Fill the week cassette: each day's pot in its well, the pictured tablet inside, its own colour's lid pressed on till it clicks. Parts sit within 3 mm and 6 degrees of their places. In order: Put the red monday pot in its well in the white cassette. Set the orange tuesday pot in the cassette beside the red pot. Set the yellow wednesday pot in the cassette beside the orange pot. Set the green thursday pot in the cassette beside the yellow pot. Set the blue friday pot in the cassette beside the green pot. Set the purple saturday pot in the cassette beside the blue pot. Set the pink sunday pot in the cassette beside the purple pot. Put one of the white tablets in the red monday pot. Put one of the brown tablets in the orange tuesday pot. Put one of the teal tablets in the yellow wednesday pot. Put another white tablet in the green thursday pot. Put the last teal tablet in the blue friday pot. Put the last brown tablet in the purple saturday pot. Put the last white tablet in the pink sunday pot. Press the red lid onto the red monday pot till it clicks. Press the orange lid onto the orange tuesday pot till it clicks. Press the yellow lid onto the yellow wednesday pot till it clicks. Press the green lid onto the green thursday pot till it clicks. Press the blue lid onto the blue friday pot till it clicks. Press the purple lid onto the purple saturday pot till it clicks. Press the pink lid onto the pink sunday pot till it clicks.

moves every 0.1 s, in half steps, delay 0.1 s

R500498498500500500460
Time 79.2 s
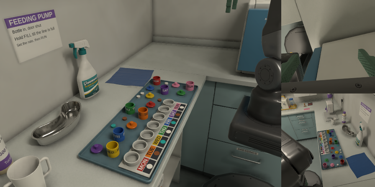C529 R612544536500600500557500582110e614475444

R492502494500500500460
R481506491500500500460
R461512482500498500500
R438520473500496500460
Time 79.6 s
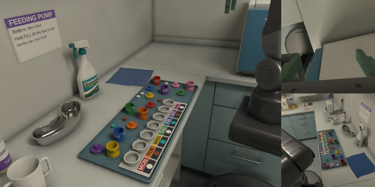C529 R610545535500600500557500582091e614474444

R420526464500496500469
R410530459
R404530457500498502500
R404532459500496502500
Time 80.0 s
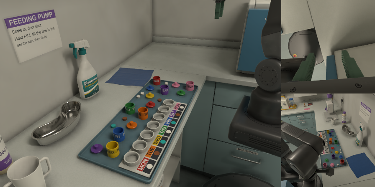C529 R592551528501600500555500583049e612474440

R404532459500496500500
R404532459500496500500
R404532459500496502500
R406532459500496502500
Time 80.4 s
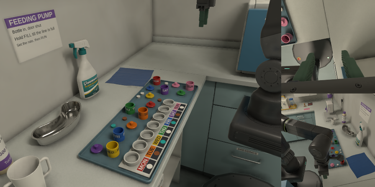C529 R571558519501600500553500585049e608474438

R406532459500496502500
R406534459500496502500
R406538459500496502500
R408542461500496500500
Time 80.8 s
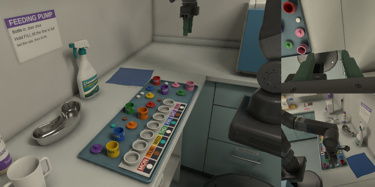C529 R551565511500600500550500586049e602475440

R414550463500496500500
R416558464500496502500
R422566466498496502500
R428572470498496502500
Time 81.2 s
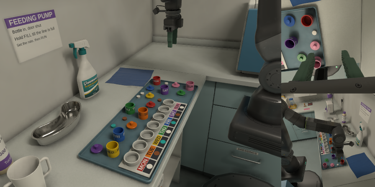C529 R532577503500600500548499588049e592478443

R434578473500496502500
R443584475500496502500
R455586478
R469586486500498500500
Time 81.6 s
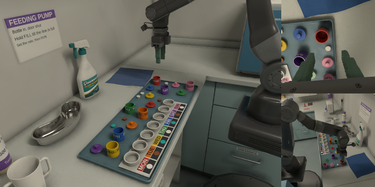C529 R518595497500600500545500589049e577483447

R483568491
R496546496
R502522498
R502508500
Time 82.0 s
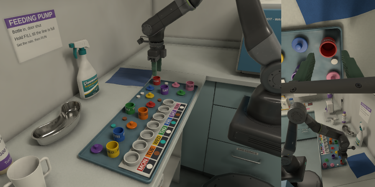C529 R515608496501600500545500590049e568488450

hold
R502498500
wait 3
R504498498
hold
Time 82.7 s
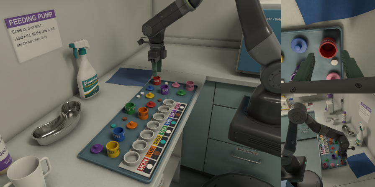C529 R515608496500600500545500590049e567489450

hold
hold
R498510500
R496522500
R498530500
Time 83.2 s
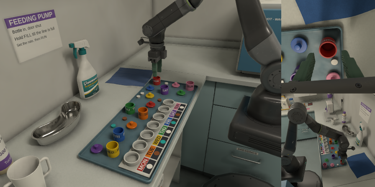C529 R515609496500600500545500590049e567489450

R500530500
R502524500
R502516500
hold
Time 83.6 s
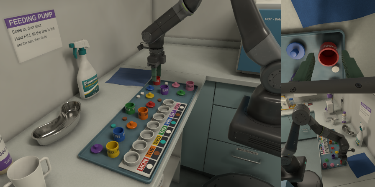C529 R514616496500600500545500590049e563492452

hold
R502498498500500502486
hold
hold
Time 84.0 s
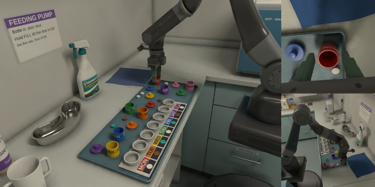C529 R514616496500600500545500590049e563492452

hold
hold
hold
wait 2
R502486500
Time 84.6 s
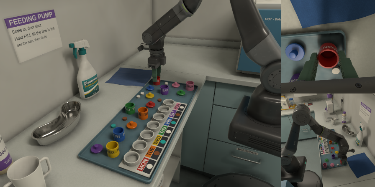C529 R514616496500600500545500590037e563492452

R502472496
R499450482
R494436462
R487440435
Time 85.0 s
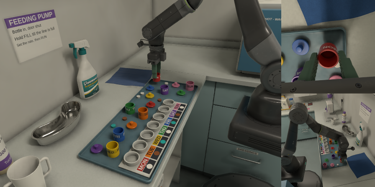C529 R514609494499600500545500590037e566489450

R481460411
R479480399
R478494395
R480500393
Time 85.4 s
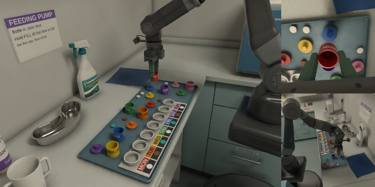C529 R509602475500600500545500590037e571484440

R480502393
R478500393
R478500393
R478500393
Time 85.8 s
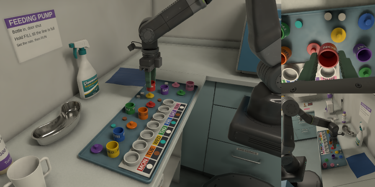C529 R504602452500600501545500589037e571483430

R478500393
R478500393
R478500395
R480500395
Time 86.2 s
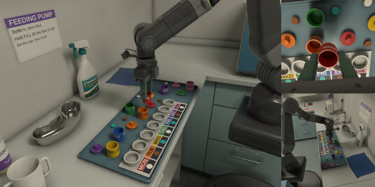C529 R499602428500600501545500590037e570484420

R480500395
R480500395
R478500395
R478500395
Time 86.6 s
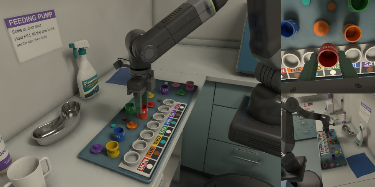C529 R494603406500600501545500589037e567486411

R478500395
R478502395
R478504397
R483512405
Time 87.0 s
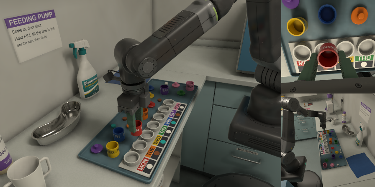C529 R489603383500600501545500589037e564490400

R486522421
R491526450
R495524478
R500514494
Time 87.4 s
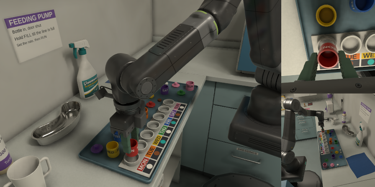C529 R486608368500600501545500589037e559496391

hold
hold
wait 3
R502498504
hold
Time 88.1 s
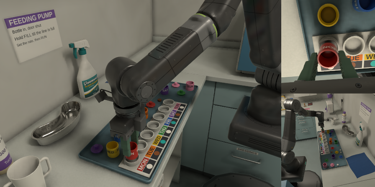C529 R486609367499600500545500590037e558497390

hold
hold
R500514502
R500526502
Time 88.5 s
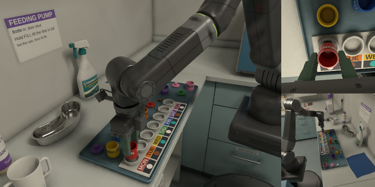C529 R486610368499600500545500590037e559497390

R502526502500500498500
R502518502500500500509
hold
hold
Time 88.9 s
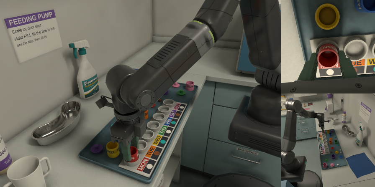C529 R486615368500600500545500590037e556499389

hold
hold
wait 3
R502488500
R502476502
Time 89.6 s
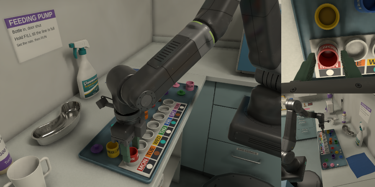C529 R486615368500600500545500590046e556499389

R502458504
R503450510500500500503
R505462528
R509484550
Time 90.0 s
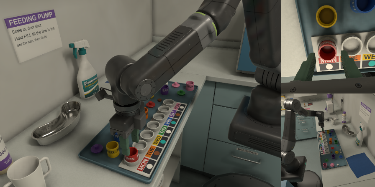C529 R486607369500600500545500590046e559496391

R514498575
R517504591
R517504601
R518504603
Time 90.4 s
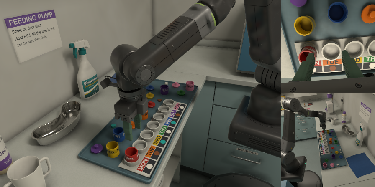C529 R488606383500600500545500590049e561492399

R520504603
R519506601
R517504599
R517504597
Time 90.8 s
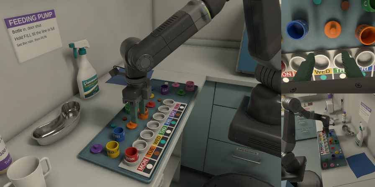C529 R492607405500600500544500590049e563489409

R516504581
R513504561
R508508536
R505512516
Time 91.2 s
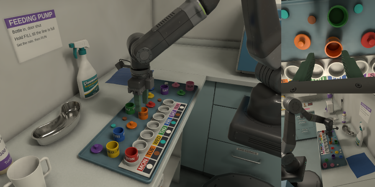C529 R495609423500600500545500590049e563488416

R502508504
R502502502
hold
hold
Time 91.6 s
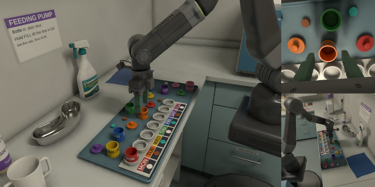C529 R495610425500600500545500590049e562488417

R504506500
R504516500
R502524500
R502524500
R502518500
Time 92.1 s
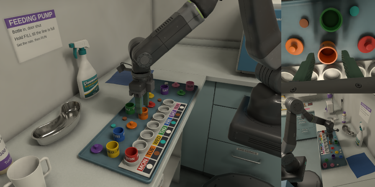C529 R495614425500600500545500590049e560489417

R502510500
R502504500
hold
R502498502500500500486
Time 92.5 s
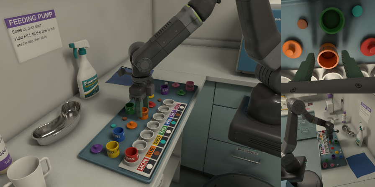C529 R495617424500600500545500590049e559491416

hold
hold
hold
hold
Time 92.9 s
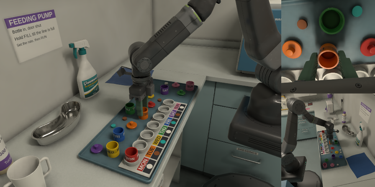C529 R495617425500600500545500590037e558491416

hold
R504488500
R504476496
R501458482
R498446466
